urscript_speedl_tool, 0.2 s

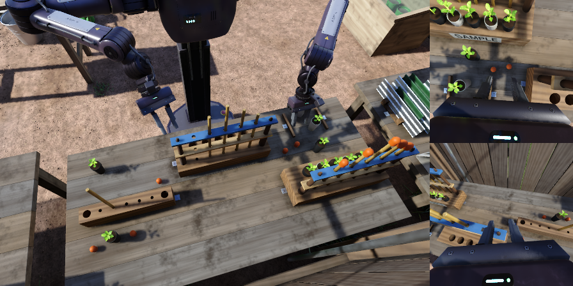R -141 675 419, 39 71 -59, -84 0 -55, 31. L 365 859 567, 9 94 -33, -96 0 -26, 41. Base. Camera 1780, 1 88 47, 100 -1 0

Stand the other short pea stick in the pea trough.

speedl(in_tool([-0.030, 0.265, 0.009, -0.21, 0.00, 0.22]), a=5) # right
rq_move(182) # right
speedl(in_tool([0.000, 0.000, 0.000, 0.00, 0.00, 0.00]), a=5) # left
rq_move(159) # left
set_base([0.000, 0.000, 0.00])
